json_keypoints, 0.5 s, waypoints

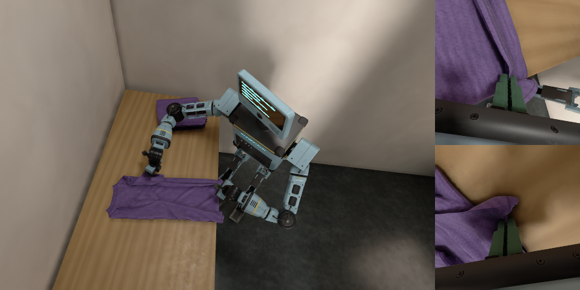R 544 -402 16, 13 -8 -99, -96 -24 -10, 2. L 331 -47 23, -20 -62 -76, -94 -10 33, 3. Base. Camera 1033 242 1436, -54 -28 -80, -63 76 16
{"right": {"points": [528.4, -392.4, 134.4, 554.4, -399.1, 16.9, 532.8, -404.5, 14.5]}, "left": {"points": [355.3, 27.1, 114.3, 320.3, -47.9, 26.6, 341.5, -45.7, 19.2]}, "base": [0.0, 0.0, 0.000]}

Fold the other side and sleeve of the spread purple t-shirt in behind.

{"right": {"points": [529.7, -390.4, 140.3, 555.0, -397.9, 22.8, 535.3, -403.2, 20.7]}, "left": {"points": [355.7, 25.9, 114.8, 321.8, -48.9, 26.7, 340.5, -46.8, 20.1]}, "base": [0.8, 0.5, -0.001]}
